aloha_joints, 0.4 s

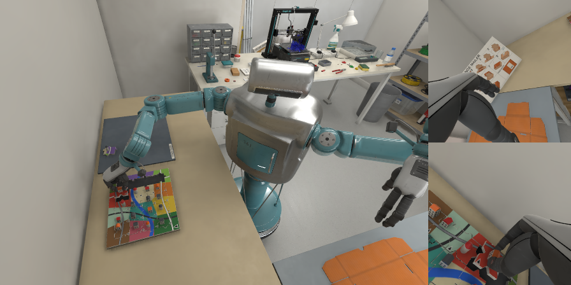R joints 98 48 -79 90 48 -87 78, 662 -336 863, 1 0 -100, 79 -61 1, 4, tips 15 33 124, 16 58 126, 7 45 65. L joints 65 106 3 116 110 -97 25, 360 421 1127, 0 0 -100, -100 0 0, 96, tips 15 12 123, 21 -106 124, 4 -106 125. Torso joints 160. Base. Camera 863 223 1578, -62 -40 -68, -58 81 5
[1.136, 1.843, 0.045, 2.018, 1.928, -1.688, 0.445, 1.00, 0.015, 0.012, 0.123, 0.021, -0.106, 0.124, 0.004, -0.106, 0.125, 1.717, 0.833, -1.377, 1.566, 0.839, -1.525, 1.364, 0.04, 0.015, 0.033, 0.124, 0.016, 0.058, 0.126, 0.007, 0.045, 0.065, 0.160, 0.000, 0.000, 0.000]

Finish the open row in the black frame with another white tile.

[1.137, 1.843, 0.045, 2.018, 1.929, -1.688, 0.445, 1.00, 0.015, 0.012, 0.123, 0.021, -0.106, 0.124, 0.004, -0.106, 0.125, 1.681, 0.831, -1.386, 1.564, 0.810, -1.502, 1.388, 0.00, 0.016, 0.040, 0.122, 0.017, 0.051, 0.124, 0.007, 0.045, 0.065, 0.160, 0.000, 0.000, 0.000]
